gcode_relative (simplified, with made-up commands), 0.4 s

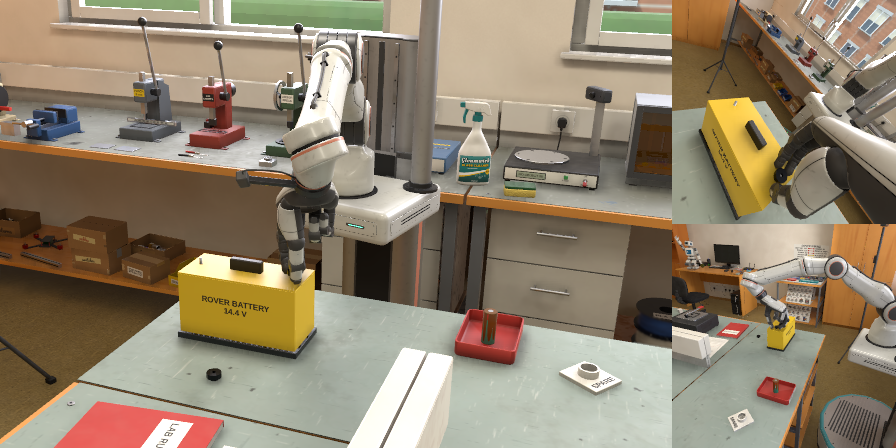R 604 218 157, 0 2 -100, -76 -64 -1, 23, tips 21 44 176, 33 89 178, 9 88 176, -14 61 79, -31 60 72. Base. Camera 1650 927 686, -81 -48 -33, -52 85 2

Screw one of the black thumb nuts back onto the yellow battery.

G91 G1 X-2.0 Y1.0 Z0.5 A-0.1 B-0.1 C46.7 S24.1
M100 (index) -0.4 1.4 0.1
M100 (middle) 0.0 0.3 0.0
M100 (ring) 0.2 -1.8 2.3
M100 (little) 0.0 -1.5 2.0
